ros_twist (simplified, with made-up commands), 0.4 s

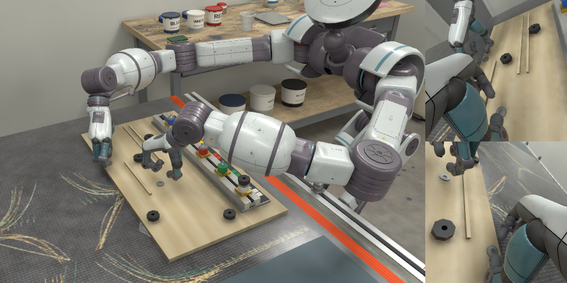R 953 -132 22, 2 4 -100, 51 86 5, 18, tips 24 32 133, 26 85 135, 9 54 93. L 852 52 46, 1 -3 -100, -47 88 -3, 18, tips 24 -31 133, 25 -85 135, 9 -54 93. Base. Camera 1296 1041 806, -45 -73 -52, -85 52 1

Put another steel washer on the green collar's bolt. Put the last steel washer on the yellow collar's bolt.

right_twist: {linear: {x: 0.000, y: 0.000, z: 0.000}, angular: {x: 0.00, y: 0.00, z: 0.00}}
right_gripper: {position: 0.018}
right_thumb: {thumb_x: 0.000, thumb_y: 0.000, thumb_z: 0.000}
right_index: {index_x: 0.000, index_y: 0.000, index_z: 0.000}
right_middle: {middle_x: 0.000, middle_y: 0.000, middle_z: 0.000}
left_twist: {linear: {x: 0.015, y: -0.008, z: -0.048}, angular: {x: -0.01, y: 0.00, z: 0.02}}
left_gripper: {position: 0.018}
left_thumb: {thumb_x: 0.000, thumb_y: 0.000, thumb_z: 0.000}
left_index: {index_x: 0.000, index_y: 0.000, index_z: 0.000}
left_middle: {middle_x: 0.000, middle_y: 0.000, middle_z: 0.000}
cmd_vel: {linear: {x: 0.000, y: 0.000}, angular: {z: 0.000}}
